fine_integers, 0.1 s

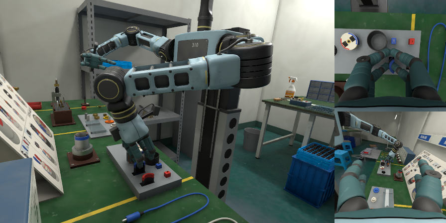R 449 -239 288, 2 100 -7, 98 -1 20, 112, tips 19 -66 131, 19 66 131, -19 66 131, -19 -66 131. L 461 247 60, -37 0 -93, 0 100 0, 0, tips 19 6 130, 19 -7 130, -19 -8 131, -19 8 131. Base. Camera 680 663 323, -55 -79 -26, -83 55 6
44872,-23902,28776,-11729,-14032,-13359,11170,1858,-6584,13116,1857,6568,13122,-1857,6568,13122,-1857,-6568,13122,46067,24706,5963,-11,-27578,-60,0,1857,628,13035,1857,-679,13036,-1857,-838,13103,-1857,839,13108,0,0,0

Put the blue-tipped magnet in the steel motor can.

44855,-23892,28783,-11723,-14049,-13362,11170,1858,-6583,13116,1857,6567,13122,-1857,6567,13122,-1857,-6567,13123,46077,24677,9315,-130,-27567,-90,0,1857,425,12946,1857,-366,12900,-1857,-299,12875,-1857,308,12877,10,-2,-1
